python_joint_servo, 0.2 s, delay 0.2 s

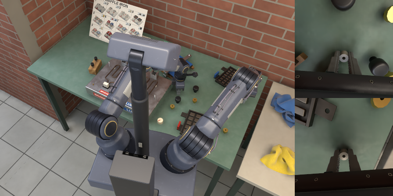R joints 22 61 -12 58 -9 52 -20, 567 -455 835, 0 0 -100, -4 -100 0, 19. L joints -23 80 6 57 -31 56 -33, 559 -79 834, 1 0 -100, -98 -22 -1, 18. Torso joints 580. Base. Camera -486 -137 2096, 60 15 -79, 22 -98 -1
right.servo_j([0.381, 1.057, -0.212, 1.020, -0.156, 0.913, -0.347])
right.gripper.move(0.019)
left.servo_j([-0.395, 1.391, 0.113, 0.989, -0.536, 0.975, -0.579])
left.gripper.move(0.018)
torso.move(0.580)
base.move(0.000, 0.000, 0.000)

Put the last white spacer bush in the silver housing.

right.servo_j([0.357, 1.021, -0.219, 1.062, -0.163, 0.907, -0.337])
right.gripper.move(0.000)
left.servo_j([-0.402, 1.360, 0.118, 1.003, -0.531, 0.994, -0.578])
left.gripper.move(0.000)
